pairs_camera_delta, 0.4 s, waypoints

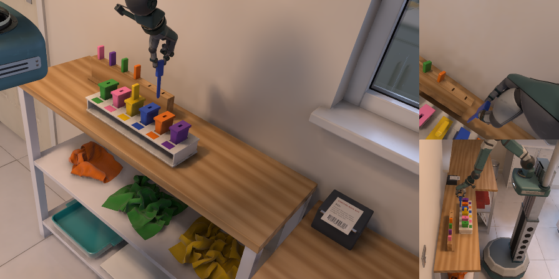R -143 -226 1149, -21 76 61, 66 -35 66, 9, tips 15 29 124, 16 62 125, 6 45 62. Camera 737, 15 -80 -58

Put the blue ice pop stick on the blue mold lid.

position x=+3 y=+7 z=-5 rotation rx=-0.5 ry=+0.3 rz=-0.1 grip=-9 thumb thumb_x=+2 thumb_y=+17 thumb_z=-5 index index_x=+3 index_y=-16 index_z=-6 middle middle_x=+0 middle_y=+0 middle_z=+1
